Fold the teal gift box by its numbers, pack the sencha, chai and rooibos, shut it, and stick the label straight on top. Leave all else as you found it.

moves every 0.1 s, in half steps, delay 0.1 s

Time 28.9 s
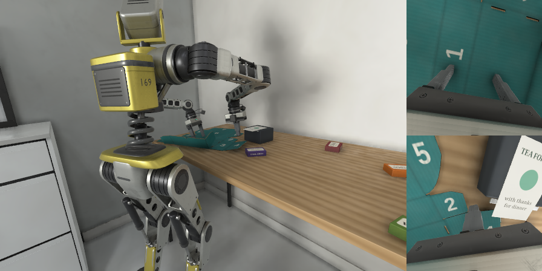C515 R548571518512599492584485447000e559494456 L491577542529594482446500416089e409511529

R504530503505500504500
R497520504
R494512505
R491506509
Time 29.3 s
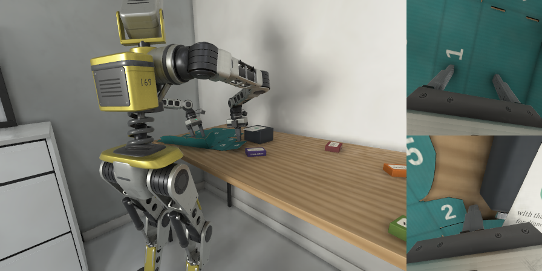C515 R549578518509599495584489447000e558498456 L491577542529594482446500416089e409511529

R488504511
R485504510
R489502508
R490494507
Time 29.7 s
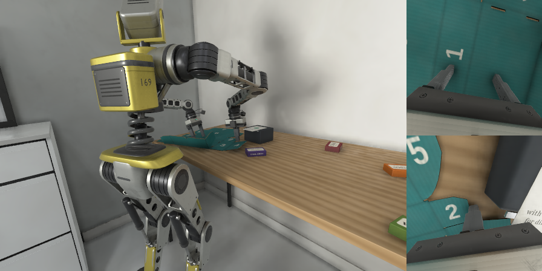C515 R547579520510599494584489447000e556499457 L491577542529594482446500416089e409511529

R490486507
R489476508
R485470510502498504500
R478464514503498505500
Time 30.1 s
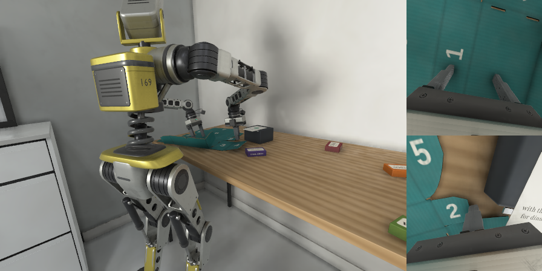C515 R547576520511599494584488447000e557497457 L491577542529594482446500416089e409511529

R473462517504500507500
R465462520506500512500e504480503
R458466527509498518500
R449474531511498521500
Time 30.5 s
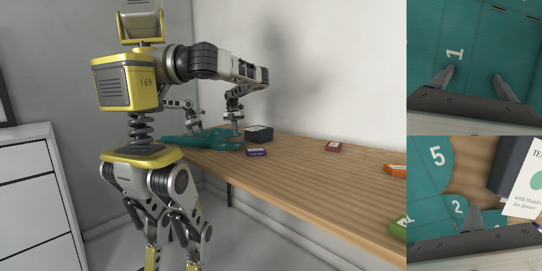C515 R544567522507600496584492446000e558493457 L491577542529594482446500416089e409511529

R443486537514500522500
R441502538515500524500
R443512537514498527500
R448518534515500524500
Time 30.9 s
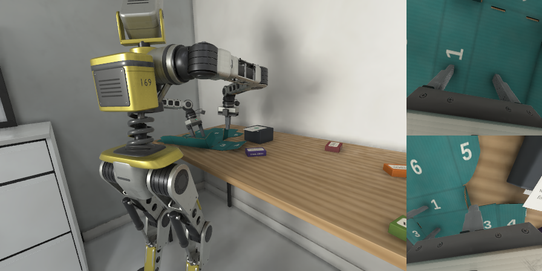C515 R532563529492599506584510447000e557494458 L491577542529594482446500416089e409511529

R453530531514500522500
R459540526512500519500
R470546520509500513500
R481546515505500509500e483522507
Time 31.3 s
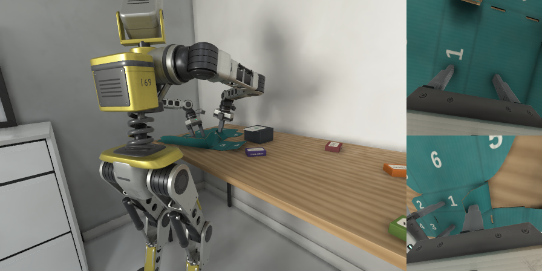C515 R522568536475596516581529449000e554501459 L491577542529594482446500416089e409511529

R489540510
R496528505501500502500
R499508503500500500530
R499460503500500500500
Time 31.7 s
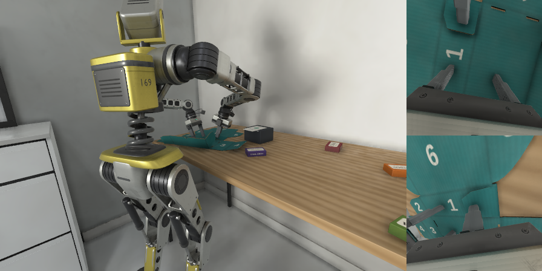C515 R519576538471594518580534450000e551505460 L491577542529594482446500416089e409511529

R497416499500496500540
R487402484503480496527
R473418466507460492527
R458452450510440488500e522468486
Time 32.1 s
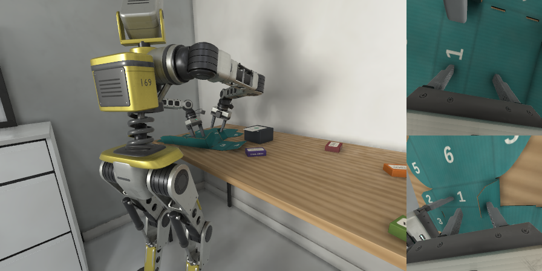C515 R517561536471594517583534456057e555499459 L491577542529594482446500416089e409511529

R450482438511428487512e518478486
R445494434511422487500
R446496436510420486512
R446496436512422485500
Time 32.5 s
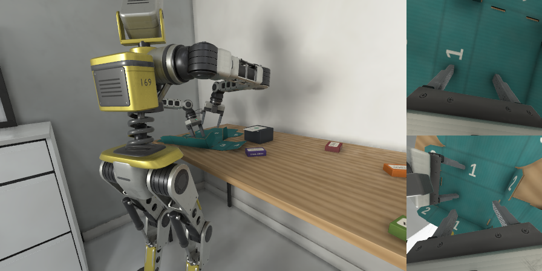C515 R506554523473596512596526506081e559494456 L491577542529594482446500416089e409511529

R445494434513422486512
R448494435511422487500
R450502438510426486505e491488514
R460540453510440488500e487506514
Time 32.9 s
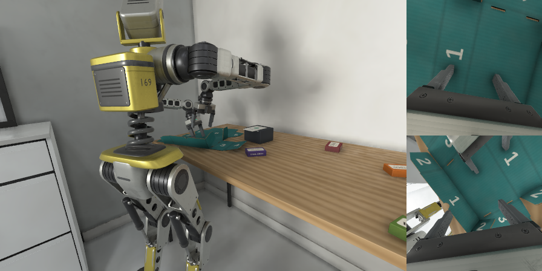C515 R494552508479598507577512563105e559492456 L491577542529594482446500416089e409511529

R474578471505460493500e486534507
R487604484501480497500e483552502
R500604500e485550497
R516562526e491524500
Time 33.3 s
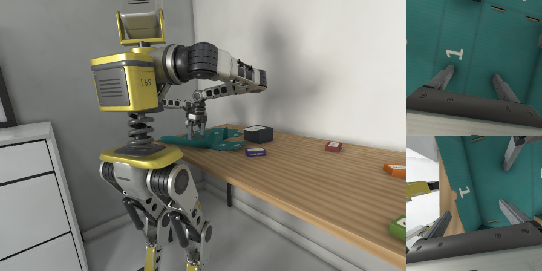C515 R488567500484598505553504585110e556498458 L491577542529594482446500416089e409511529

R528516544
R523496535
R512498519
R505500509
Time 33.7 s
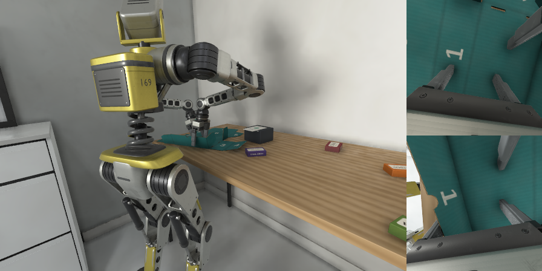C515 R492574507483598505553504585110e554501459 L491577542529594482446500416089e409511529

R505498509
R509500513
R511504517
R506504512
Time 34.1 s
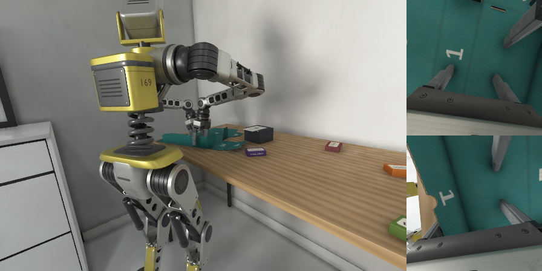C515 R493574508483598505553504585110e554501459 L491577542529594482446500416089e409511529

hold
R502502504
hold
hold
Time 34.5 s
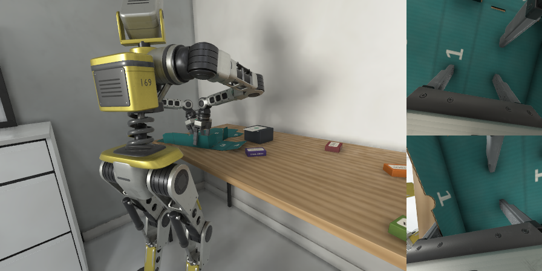C515 R494574510483598505553504585110e554501460 L491577542529594482446500416089e409511529

R501524502
R501542502
R500534500
hold
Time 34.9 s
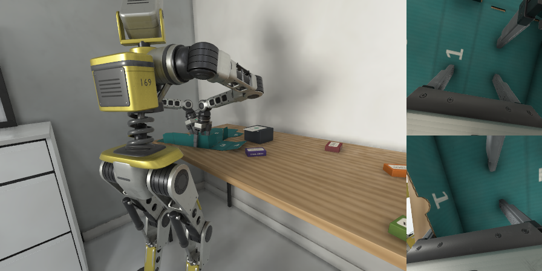C515 R494577510484598507553503585109e553502459 L491577542529594482446500416089e409511529

hold
hold
L489480492501500502462
L476440488505500504460e464464517
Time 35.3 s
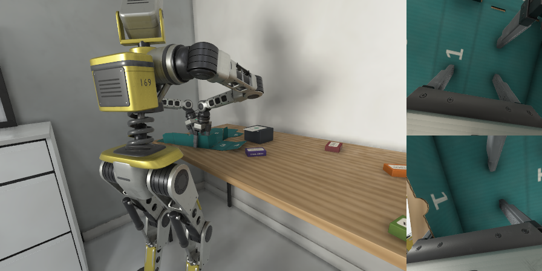C515 R494578510485599508554501584109e553503459 L491577541529594482446500416089e409511529

L452422487514498509460
L424436476518498513460
L411448472522498516469
L406454472523496517472
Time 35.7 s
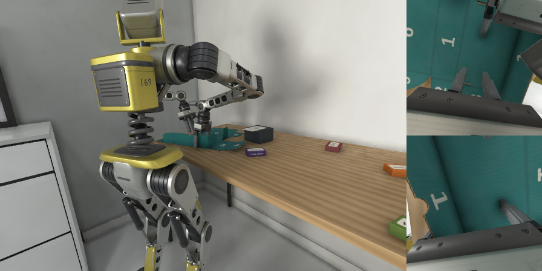C515 R494578510485599509554501584109e553502459 L478562537522597493447505415021e397503532

L406458472522496516500
L406464468523498513495
L406478463524498508500
L409496460525498500500
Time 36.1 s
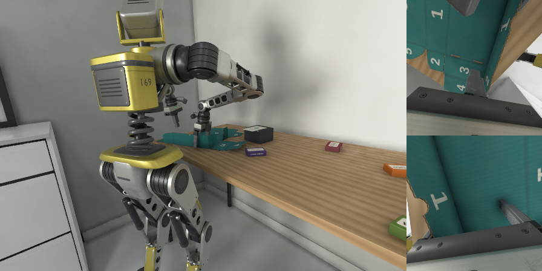C515 R494578510485599509554501584109e553502459 L458554529512599511448516416000e381496531

L419522461523498492500
L432546465521500489500
L460572480515500490500
L487590498510500493500
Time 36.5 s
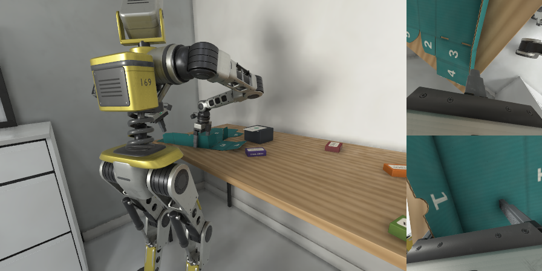C515 R494578510486599509554501584109e553502459 L441560521518594528450534420000e363496522

L502580512e508526498
L509554522
L519528540
L526514554
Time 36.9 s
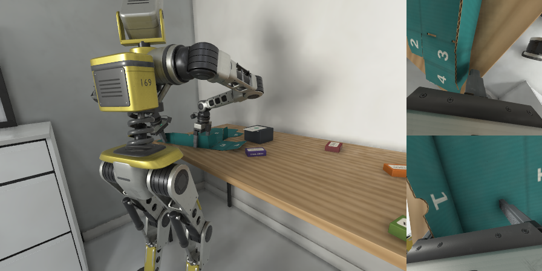C515 R494578510486599509554501584109e553503459 L441575524520593531451537421000e363501520

L542504555490500507500
L556502547480500513500
L574498525473500517500
L582498498467500519500
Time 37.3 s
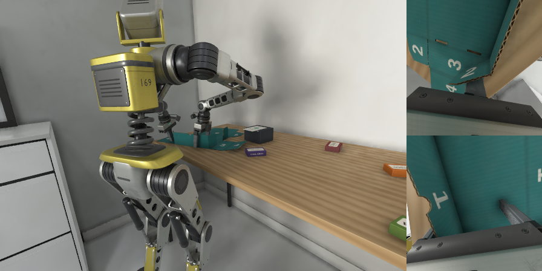C515 R494578511485599509554500584109e553503460 L452576534514597522449526418000e372502526

L578498468469500518500
L565498448474500516500
L543502435485500510500e564510505
L520504435
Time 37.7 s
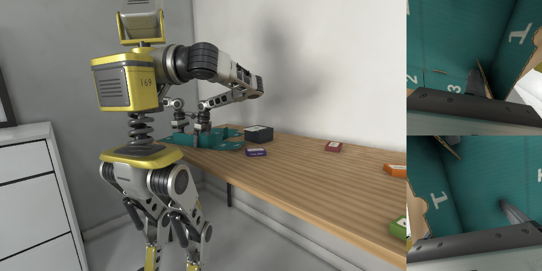C515 R494578511485599509554500584110e553503460 L467575526501600501447501415000e394505531

L505504454498500501500
L501494481
L501456497
L501412515
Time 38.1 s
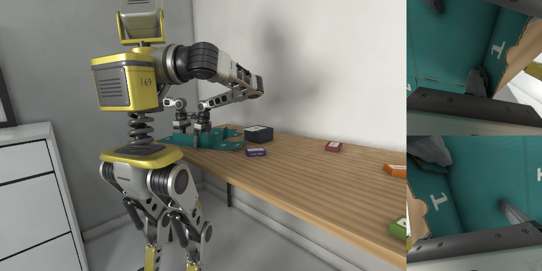C515 R494578510485599509553500585110e553502459 L469573518500600500448500415000e399506531

L487402548
L474420570500496500500
L468444589500478500500
L469466600503456501500
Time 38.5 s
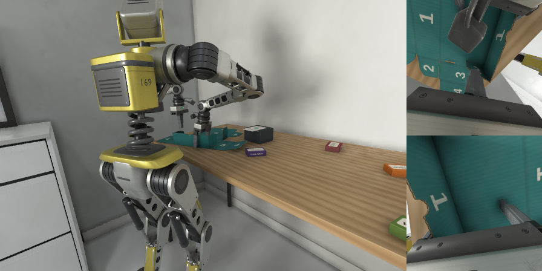C515 R494578510485599509553500585109e553502459 L465554529500600500450500413000e394497534

L478490595505436502500
L487508583505424502500e501492502
L493516578505418502500
L495516577506418503500
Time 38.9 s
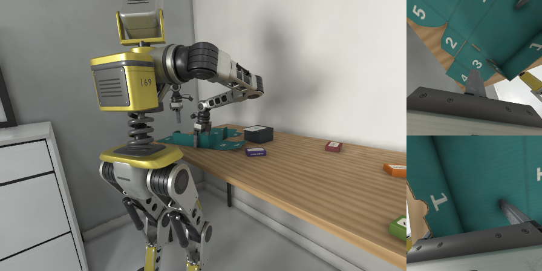C515 R494578510485599509553500585109e553502459 L460552549499600503499503400000e390493534

L493518573506418503500
L493518573507418501500
L492522576507418501500
L494530571505424502500
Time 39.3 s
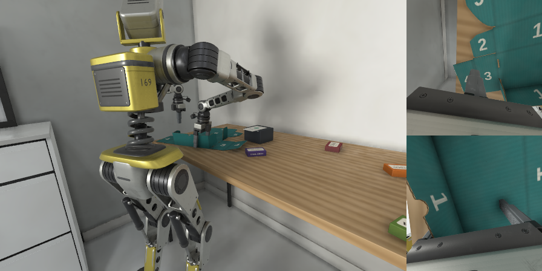C515 R494578510485599509553500585109e553502459 L459555565494600506558508419000e395495534

L497556551503444501500
L501578529503466501500
L502562512503484501500e521520496
L501532506
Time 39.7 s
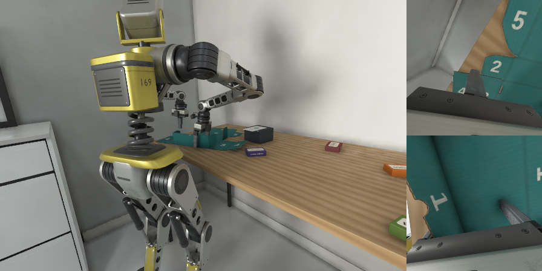C515 R494578510485599509553500585109e553502459 L458568574491599505584510447000e403500533

L502510504502500499500
L501506502500500500500
hold
L501502502
hold
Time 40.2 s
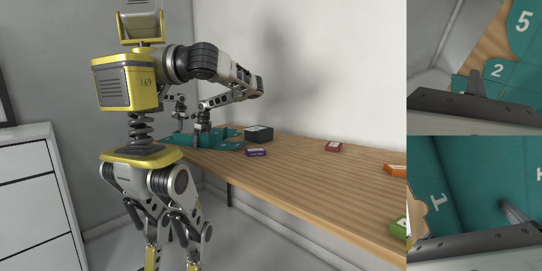C515 R494578511485599509553500585109e553503460 L458570574491599505584510447000e404501533

hold
L502504504
hold
L502504504
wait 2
L501524497501498502500
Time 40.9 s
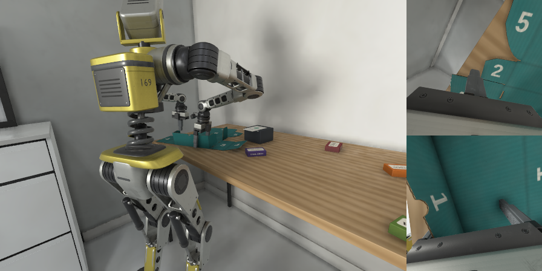C515 R494578511485599509553500585109e553503460 L458570575491599505584510447000e404501533

L499544494502496504500
L500544496500498500500
L503530501498500496500
L503518501
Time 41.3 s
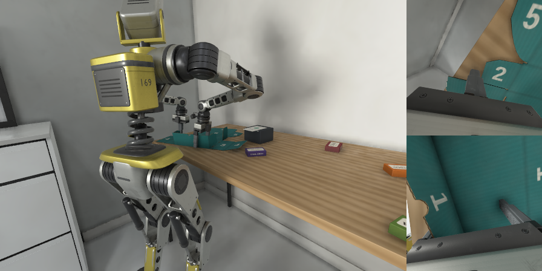C515 R494578511485599509553500585109e553503460 L458576574490599506585511449000e405504532

L508510498
L513506495
L515504494
L514504493
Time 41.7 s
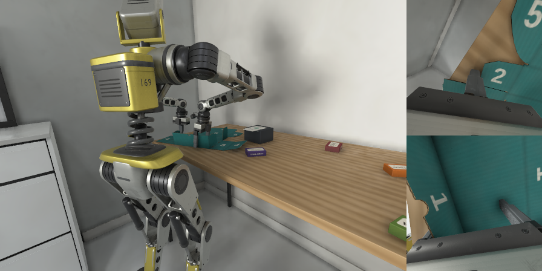C515 R494578511485599509553500585109e553503460 L460579573491599506585510449000e407505532

L512502494
L511496494
L511486494
L512478494
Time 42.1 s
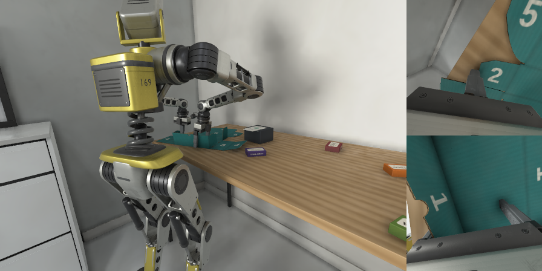C515 R494578511486599509553500585109e553503460 L461578572490599506585511449000e407505532

L516472492
L521466489495500496500
L527464486495500494500
L533464481493502490500
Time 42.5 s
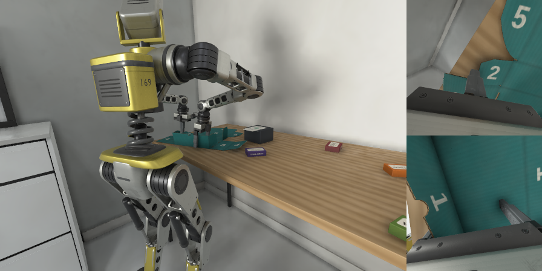C515 R494578511486599509554500584109e553503460 L462572572491599506586511449000e407503532

L542466476490502485500e500486504
L552474470487500480500
L559486467485500476500
L563502465484502474500
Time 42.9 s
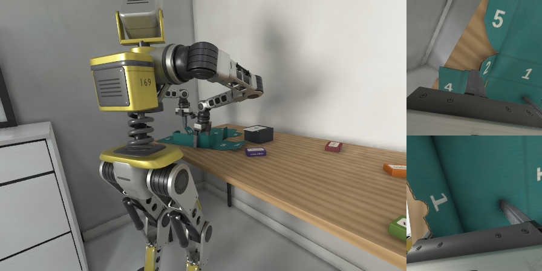C515 R494578511486599509554500584109e553502460 L469563568500600500586500449000e406500533

L559512467484502474500
L554518470485500476500
L550530471486500478500
L541542479489500483500
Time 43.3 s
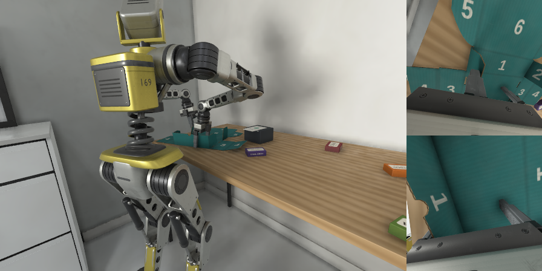C515 R494578511485599509554500584109e553503459 L482564560518598489584479450000e408504532

L532546483491500487500
L521546489494500492500
L513540495497500495500
L506530499
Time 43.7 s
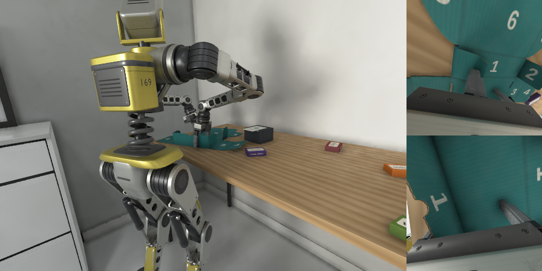C515 R494578511485599509554500584109e553502459 L489573555528594482581467451000e412510529

L503510501500504500510
L502468504505526502500e506474511
L497432508512546505520
L495428512513550504500
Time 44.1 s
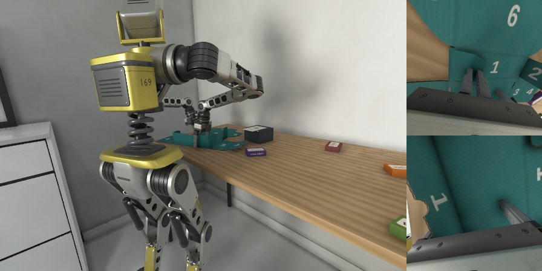C515 R494578511485599509554500584109e553502459 L490573555528594481576467444010e413510529

L490450512511546503515
L487462514510544502500
L487466514510544502520
L483478516509542504500
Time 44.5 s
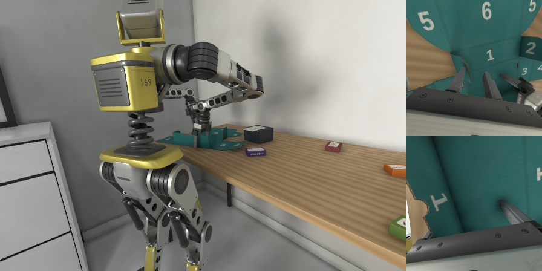C515 R494578511485599509554500584109e553502460 L488560557519597482551475418040e415502532

L482492516509542504520
L482496518511542503500
L482498516511542503510
L483502516510542502500
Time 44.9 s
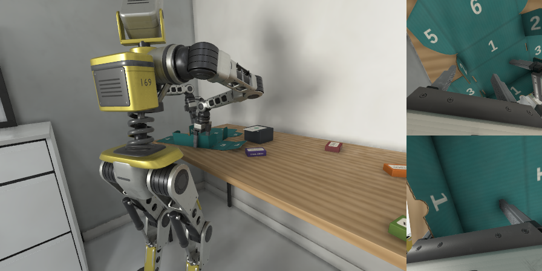C515 R494578511485599509554500584109e553502460 L484556560511598485523483404080e415499533

L485508515508542503510
L484512513509542504500e496492502
L486514512511542503500e495492503
L491522509510542502500
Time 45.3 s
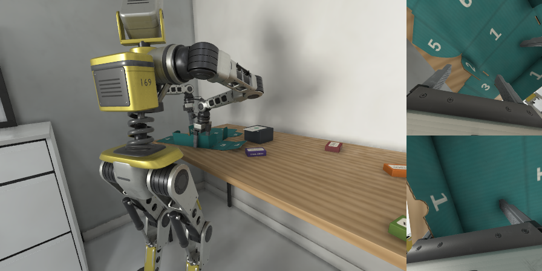C515 R494578511485599509554500584109e553503460 L480557563505599490491490401100e415498533

L496530505510544502500
L499534503511544503500
L499536503511540503500
L499544498505524502500
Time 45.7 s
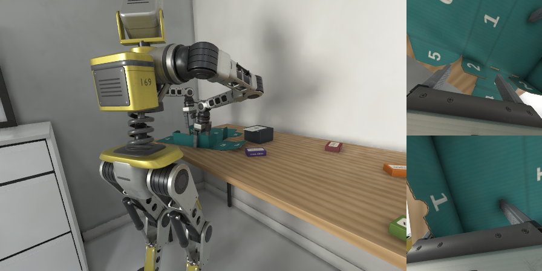C515 R494578511485599509554500584109e553502459 L478563564501600497459498409100e414499533

L495550496
L492540489500502500500
L492522484
L491502487498498501500
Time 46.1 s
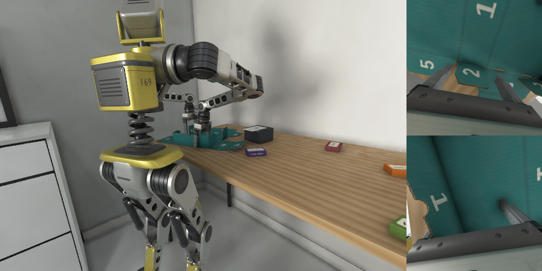C515 R494578511485599509554500584109e553502459 L477571562500600500448500414100e414503532

L493486490495498503500
L493472486493500504500
L489466479491500505500
L482464471488500506500
